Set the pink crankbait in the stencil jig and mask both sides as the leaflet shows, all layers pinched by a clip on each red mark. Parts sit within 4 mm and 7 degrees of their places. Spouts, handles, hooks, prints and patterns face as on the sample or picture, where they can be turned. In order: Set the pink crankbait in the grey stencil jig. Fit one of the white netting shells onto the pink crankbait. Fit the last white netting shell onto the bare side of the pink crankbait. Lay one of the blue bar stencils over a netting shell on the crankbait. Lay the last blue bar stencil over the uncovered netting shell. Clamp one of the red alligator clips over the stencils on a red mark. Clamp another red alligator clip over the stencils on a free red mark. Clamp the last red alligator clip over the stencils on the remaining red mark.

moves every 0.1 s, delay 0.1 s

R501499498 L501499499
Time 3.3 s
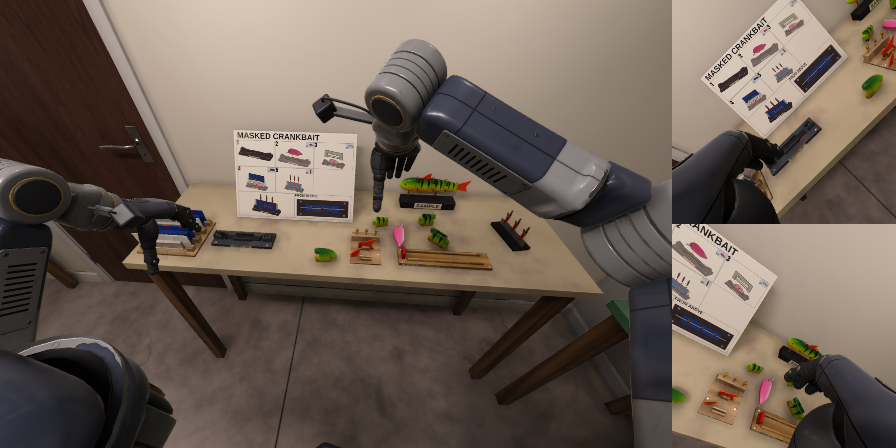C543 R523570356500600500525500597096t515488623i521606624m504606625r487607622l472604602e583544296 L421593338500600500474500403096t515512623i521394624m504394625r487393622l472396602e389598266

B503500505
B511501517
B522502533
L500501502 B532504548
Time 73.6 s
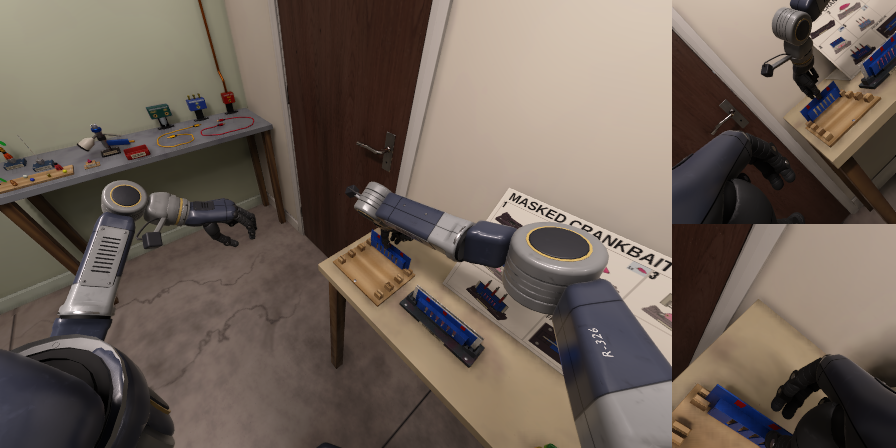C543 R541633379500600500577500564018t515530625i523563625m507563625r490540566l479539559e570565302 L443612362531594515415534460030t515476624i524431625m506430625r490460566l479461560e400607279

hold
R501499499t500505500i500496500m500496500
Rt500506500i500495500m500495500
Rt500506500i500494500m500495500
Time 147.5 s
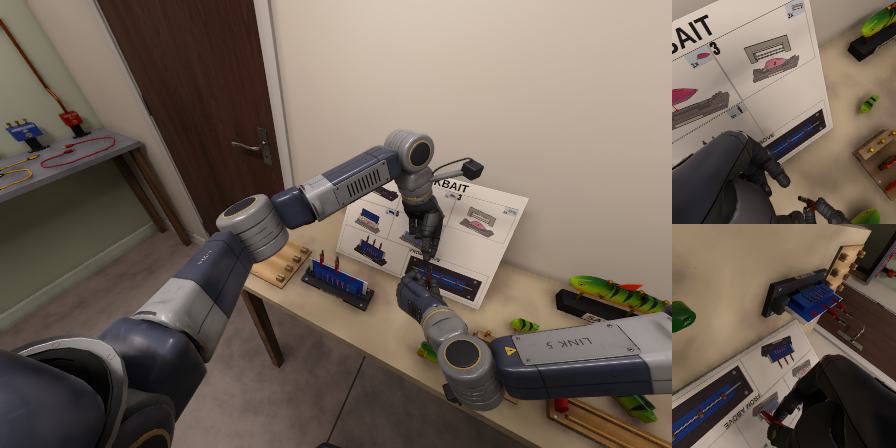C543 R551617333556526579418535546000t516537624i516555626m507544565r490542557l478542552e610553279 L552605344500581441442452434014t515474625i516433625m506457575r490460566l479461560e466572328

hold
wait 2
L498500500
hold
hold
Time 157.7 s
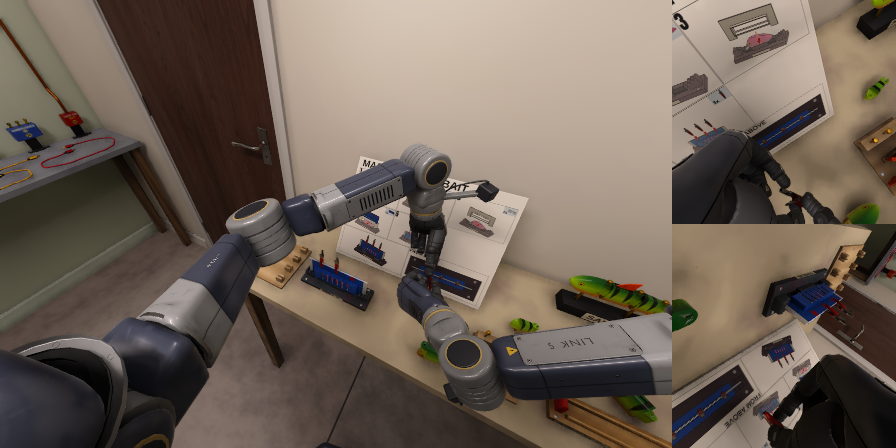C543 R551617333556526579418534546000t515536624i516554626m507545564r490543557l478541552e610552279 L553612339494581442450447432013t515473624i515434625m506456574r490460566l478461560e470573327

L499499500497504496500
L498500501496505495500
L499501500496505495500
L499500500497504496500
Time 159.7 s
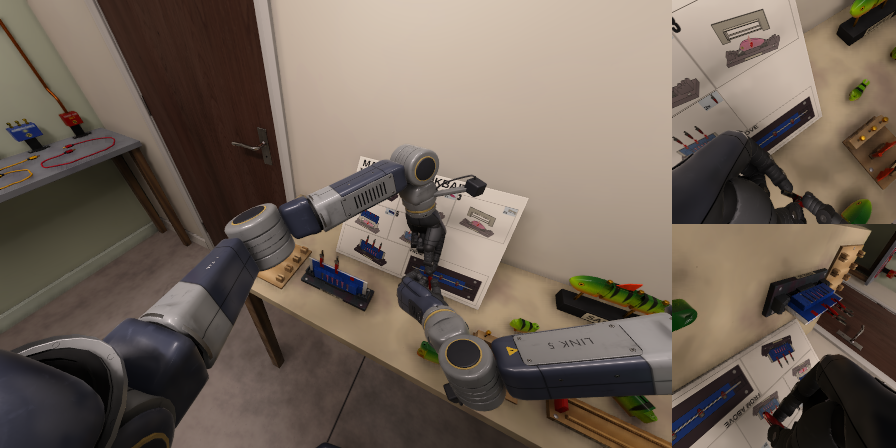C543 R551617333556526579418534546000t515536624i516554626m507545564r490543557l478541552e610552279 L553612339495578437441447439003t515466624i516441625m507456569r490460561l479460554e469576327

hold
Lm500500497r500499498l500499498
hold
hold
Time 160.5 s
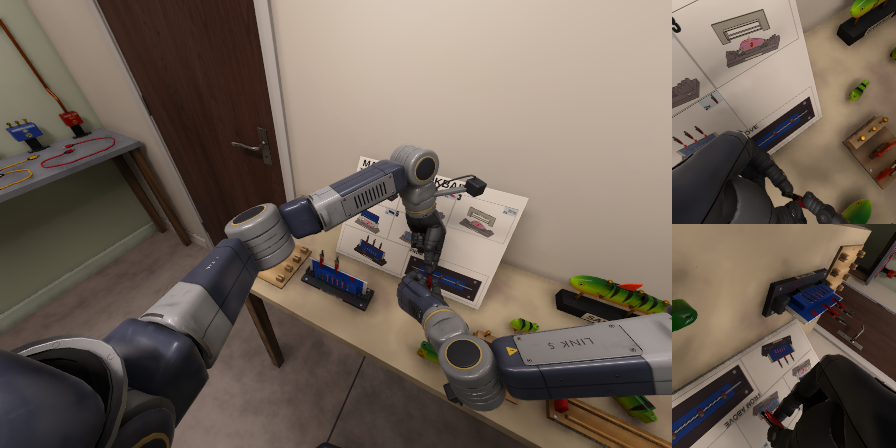C543 R551617333556526579418534546000t515535624i516555626m507545564r490543557l478541552e610552279 L553612339495578437441447439000t516464624i516443625m507455563r490459557l478459551e469576327

Rt500496500i500504500
Rt500493500i499510499m500500502r500500502l500500501
Rt500495500m500498504r500498503l501499504
Rm500499503r500499503l500499503
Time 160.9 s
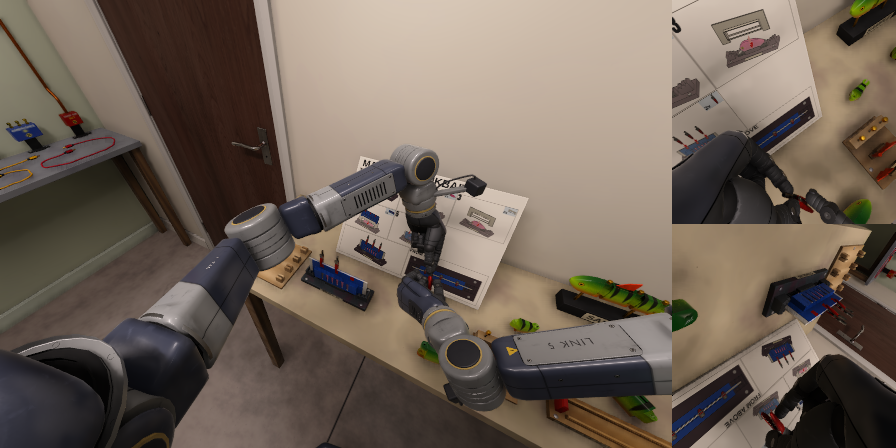C543 R551617333556526579418534546008t515529624i516561626m507545565r490543558l478541552e610552279 L553612339495578437441447439000t516462623i516443625m507455563r490457556l478459551e469576327

Rm500498505r500497504l501498504
Rr500498504l501499503
Rm500499504l501499504
Rr500500502l500500502
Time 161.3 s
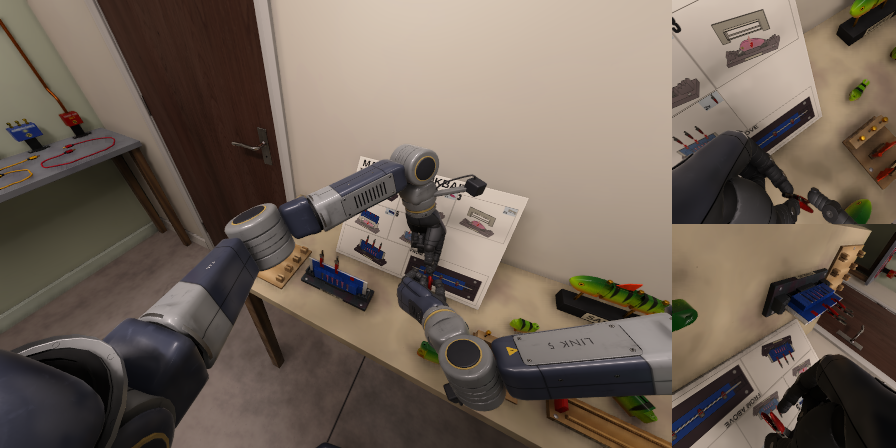C543 R551617333556526579418534546011t515528624i515565625m507542571r490539563l479539557e610552279 L553612339495578437441447439000t516462623i516443625m507455563r490457556l478459551e469576327

Rr500500502l500500502
Rm499501501
Rm499501501r500501501
Rm500501501r500501501
Rm500501502
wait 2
Lt502482493i504520491
Lt502481493i504521491
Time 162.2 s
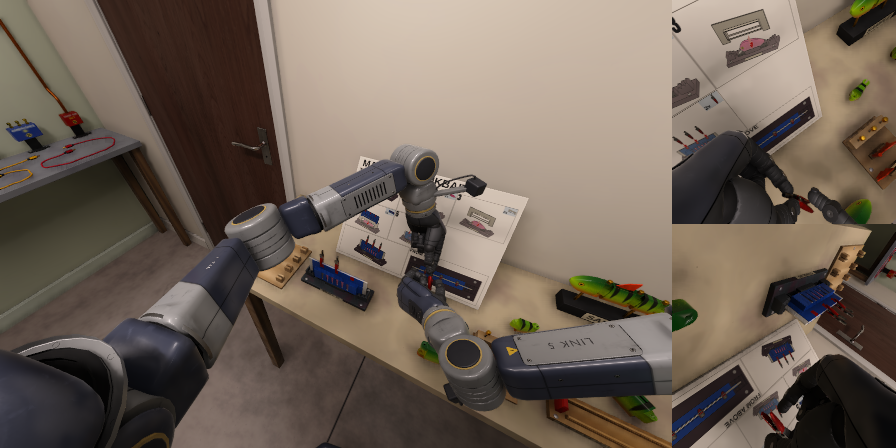C543 R551617333556526579418534546011t515528624i515566625m506543574r490540566l478539560e610552279 L553612339495578437441447439000t516462623i516443625m507455563r490457556l478459551e469576327

Lt502481492
hold
hold
R495497494
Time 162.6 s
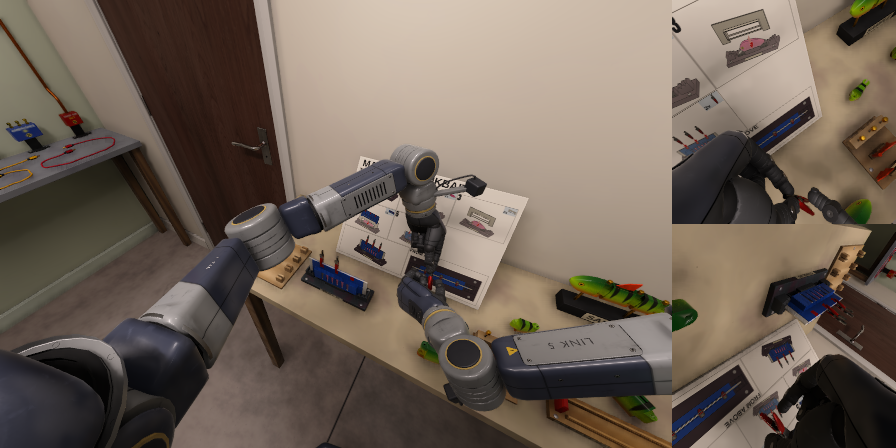C543 R551617333556526579418534546011t515528624i515566625m506543574r490540566l478539560e610552279 L553612339495578437441447439000t516461623i516445625m507455563r490457556l478459551e469576327

R491495488
R485493481501499502500
R480491477502497505500 L497498499501500500500
R479491481503494511500e504506497 L487494501506499500500
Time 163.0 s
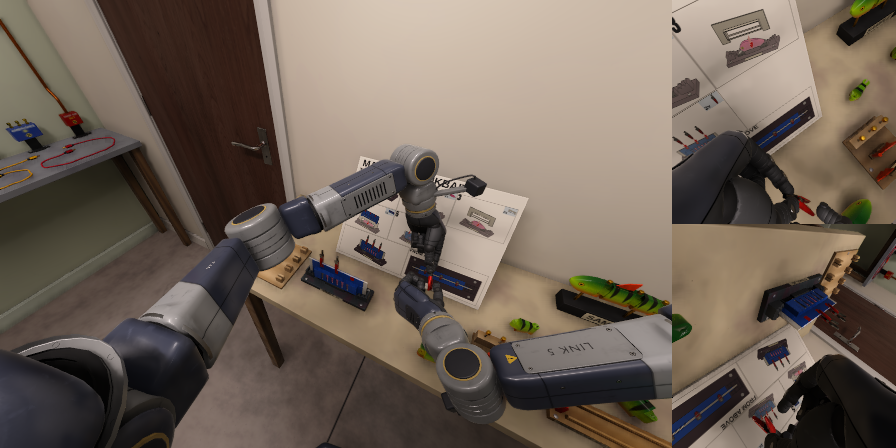C543 R548615328555526580418533546011t515528624i515566625m506543574r490540566l478539560e609554281 L553612339495578437441447439000t516460623i516445625m507455563r490457556l478459551e469576327

R480491487505491517500 L475491503512498499500
R481492490506489521500 L463491505517497499500e457499505
R481492492506488522500 L456493507520496500500e450498502
R481492493507488522500 L453496507522496500500e449500498
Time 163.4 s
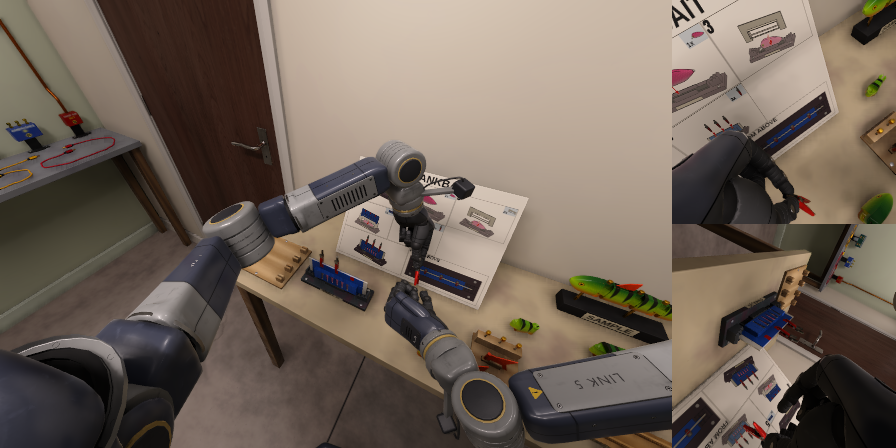C543 R539611322538532587407510537011t515528624i515566625m506543574r490540566l478539560e614558275 L544609341497587451442458430000t516460623i516445625m507455563r490457556l478459551e456576329

R482493494507488522500 L454501507522497500500e450505493
R486495495505490517500 L455507507522497501500e452508489
R491496496503493511500 L457511506521497501500e456508486
R495498498502496505500 L464513504517497501500e464509486
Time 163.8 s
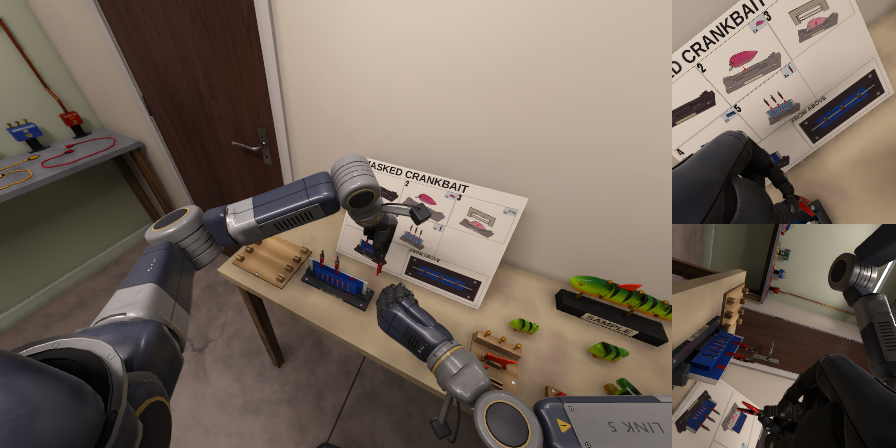C543 R531609320513532594405478520011t515528624i515566625m506543574r490540566l478539560e622567263 L523610346499598482447484417000t516460623i516445625m507455563r490457556l478459551e434578326

L473512503513498501500
L485507502507499501500
Lt503483493
hold
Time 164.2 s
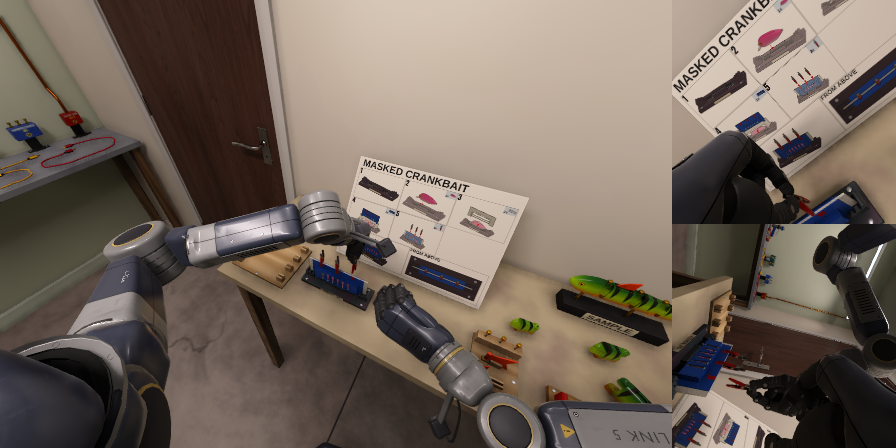C543 R530608320508531595405473516011t515528624i515566625m506543574r490540566l478539560e623568261 L512615349498600502450501413000t516460623i516445625m507455563r490457556l478459551e422581321

hold
hold
hold
L499504498502500500500
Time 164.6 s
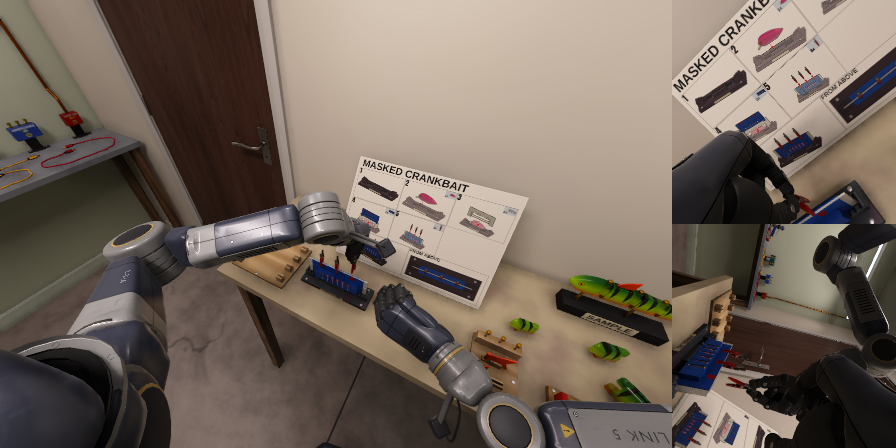C543 R529608320508530595405473516011t515528624i515566625m506543574r490540566l478539560e623568261 L512615349498600502450501413000t516461623i516445625m507455563r490457556l478459551e422581321

L498509498504500499500
L498512498
L499511497502500499500
L499509497
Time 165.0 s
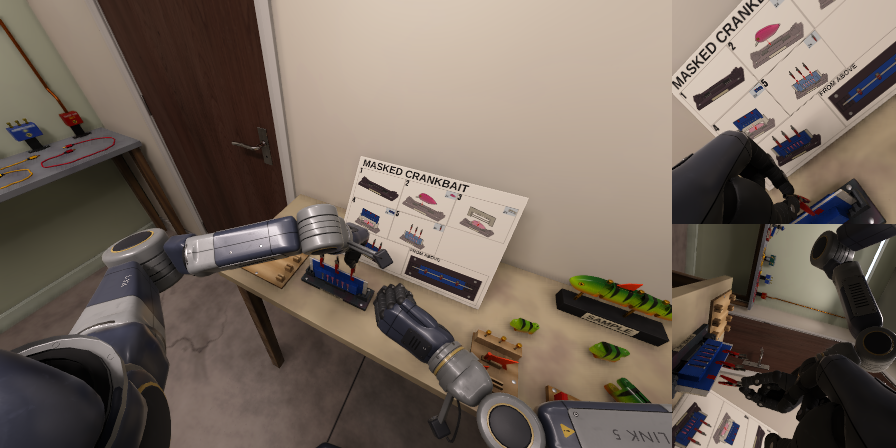C543 R529608320508530595405473516011t515528624i515566625m506543574r490540566l478539560e623568261 L511619349499600506450504413000t516461623i516445625m507455563r490457556l478459551e421583319

L498507497501500499500
L499504497
L499502497t502487495i503515493
Lt501496498i501505498
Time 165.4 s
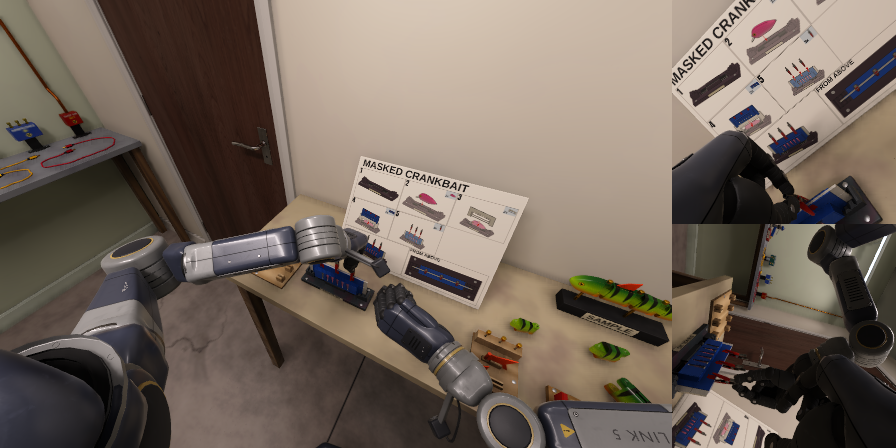C543 R529608320508530595405473516011t515528624i515566625m506543574r490540566l478539560e623568261 L511622348500600507450506414000t516461623i516445625m507455563r490457556l478459551e420586318

Lt500501500i500499500
Lt500501500i499500500
Lt499501500i499499500
Lt500502499i500499499
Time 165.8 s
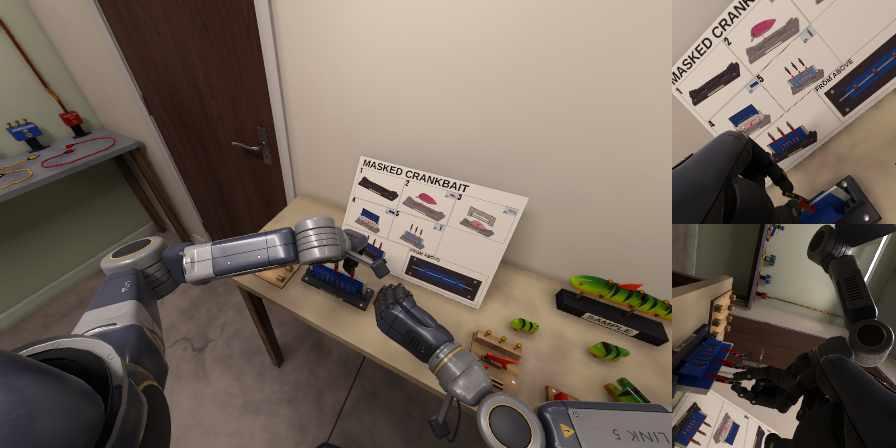C543 R529608320508530595405473516011t515528624i515566625m506543574r490540566l478539560e623568261 L511622348500600507450506414001t517464623i516441625m507455563r490457556l478459551e420586317

Li500499499
hold
hold
Lt499502501i499498500m500499503r500500503l501502502
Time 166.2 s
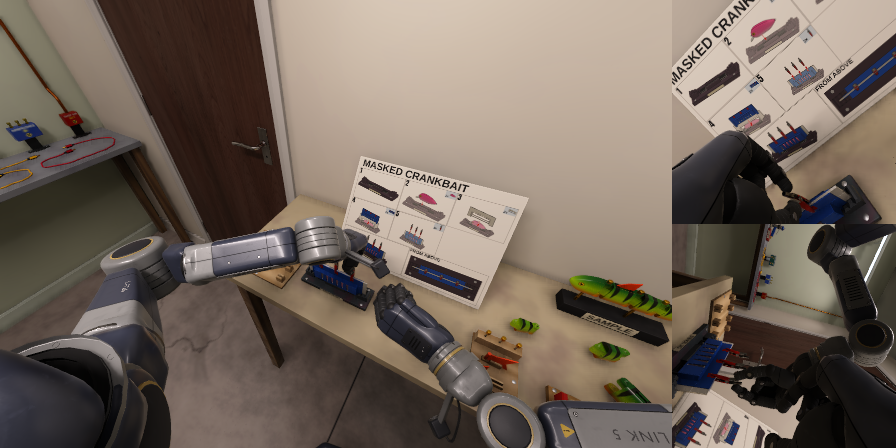C543 R529608320508530595405473517011t515528624i515566625m506543574r490540566l478539560e623568261 L511622348500600507450506414004t516466622i516440624m507455563r490457556l478459551e420586317

Lt499503502i499498501m500501507r500500504l500502505
Li499498501m500501504r500501504l500501504
Lm499501506r500502506l500499504
Lt500501500m499501505r500502504l501500504
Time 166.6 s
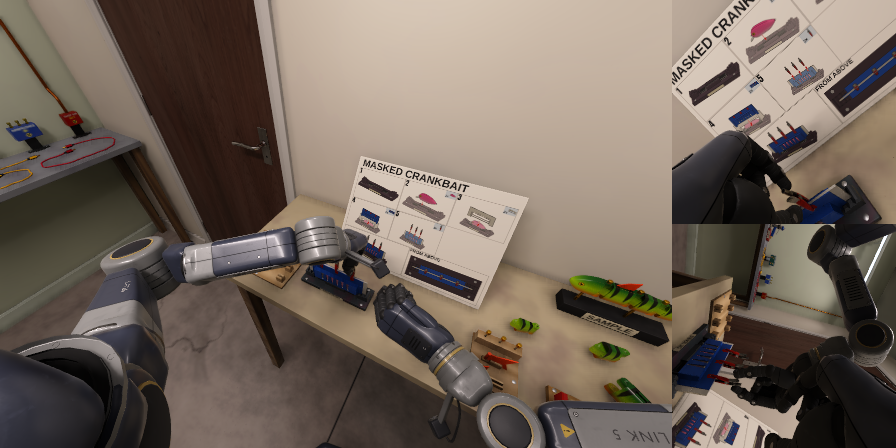C543 R529608320508530595405473516011t515528624i515566625m506543574r490540566l478539560e623568261 L511622348500600507450506414007t516469624i515437625m507456568r490458560l478460555e420586317

Lm500500505r500502503l501501504
Lr500500502
Lr500500502
Lm500500501
hold
L500498499t500504500i500496500
L500493499t500511500i500489500
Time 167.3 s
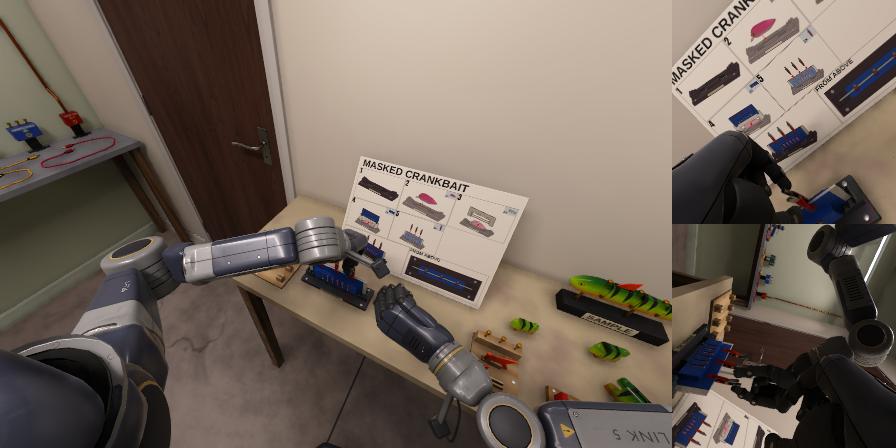C543 R529608320508530595405473517011t515528624i515566625m506543574r490540566l478539560e623568261 L511622348500600507450506414008t516470624i515437626m507456574r490460566l479461560e420586317

L499487499e500492503
L497480500i500493500e499487504
L493477503e497485503
L482480509
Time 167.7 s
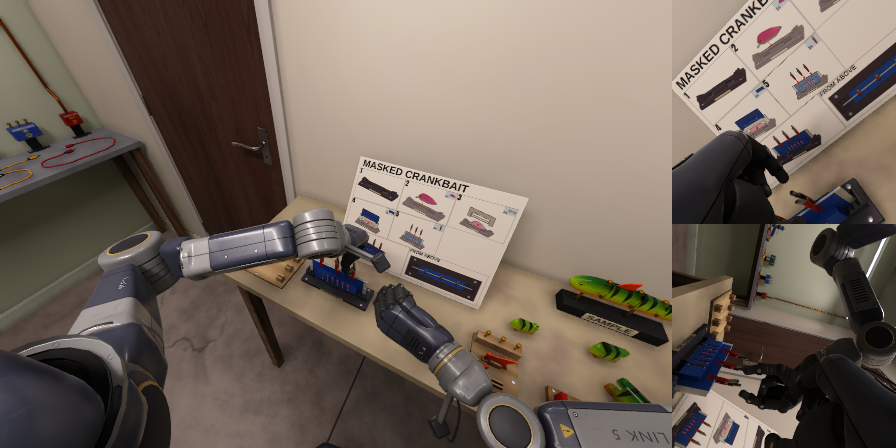C543 R529608320508530595405473516011t515528624i515566625m506543574r490540566l478539560e623568261 L510617348500600507450506414023t515480624i515427626m507456574r490460566l479461560e420583318

L471486516
L463490520
L458493522e469498478
L457494523e472497478
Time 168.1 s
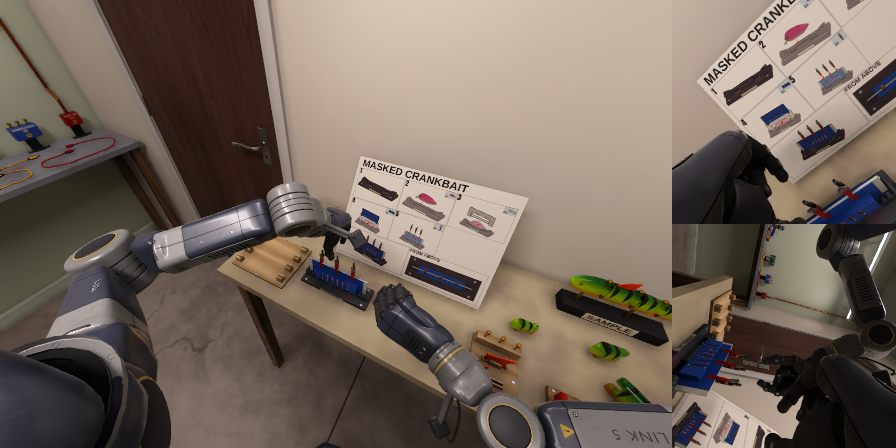C543 R529608320508530595405473516011t515528624i515566625m506543574r490540566l478539560e623568261 L499610354500600507450506414025t515480624i515426626m507456574r490460566l479461560e411580314

L459494522e477500479
L468495517e485500485
L478497512e490499490
L489498506
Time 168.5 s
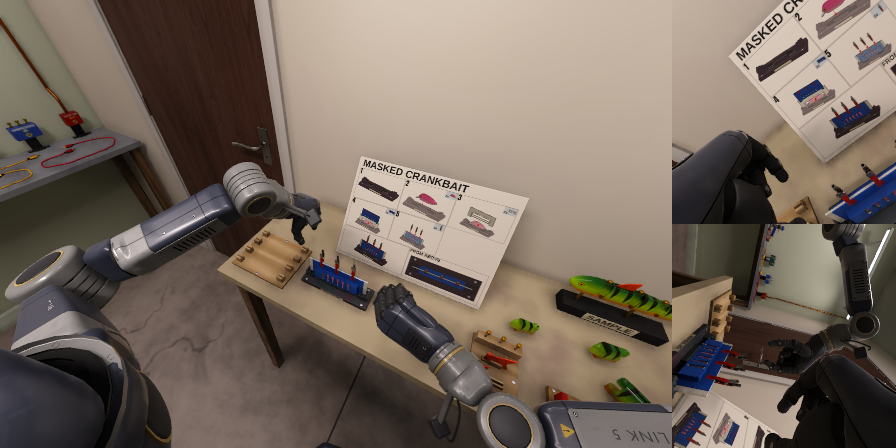C543 R530608320508530595405473516011t515528624i515566625m506543574r490540566l478539560e623568261 L482608364500600507450506414025t515480624i515426626m507456574r490460566l479461560e401580305

hold
hold
L501499498
hold
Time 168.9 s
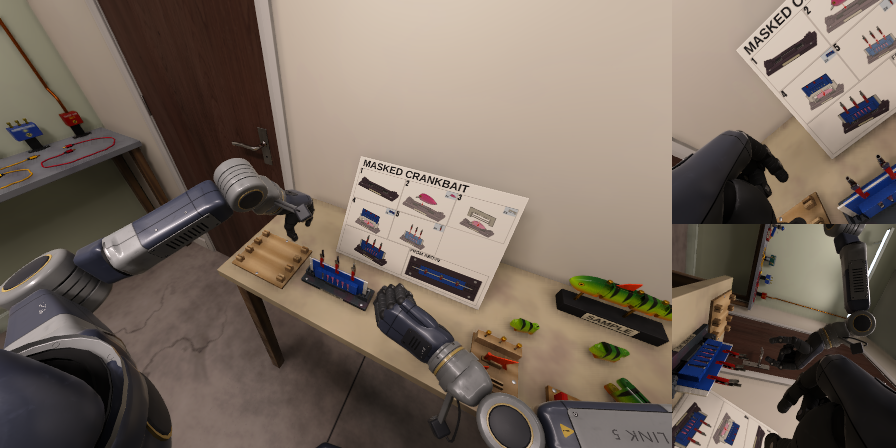C543 R530608320508530595405473516011t515528624i515566625m506543574r490540566l478539560e623568261 L479608366500600507450506414025t515480624i515426626m507456574r490460566l479461560e399580303

hold
hold
L501499498
hold
hold
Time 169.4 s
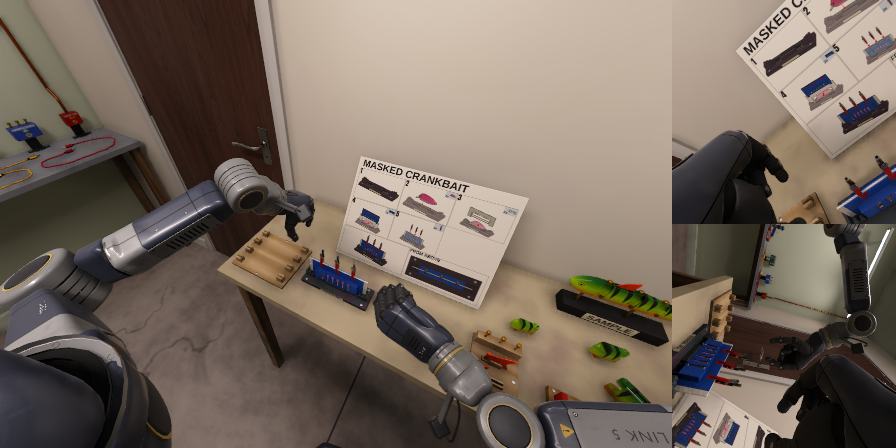C543 R530608320508530595405473517011t515528624i515566625m506543574r490540566l478539560e623568261 L480608365500600507450506414025t515480624i515426626m507456574r490460566l479461560e399580304

hold
hold
hold
hold
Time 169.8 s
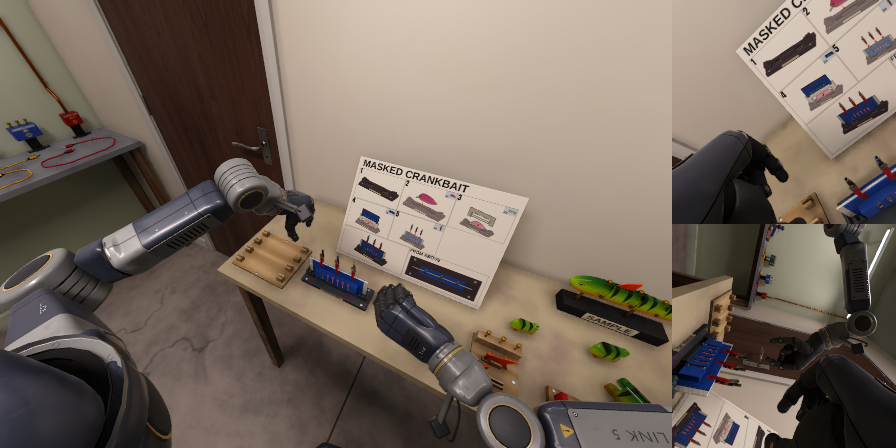C543 R530608320508530595405473517011t515528624i515566625m506543574r490540566l478539560e623568261 L480608365500600507450506414025t515480624i515426626m507456574r490460566l479461560e399580304

hold
hold
hold
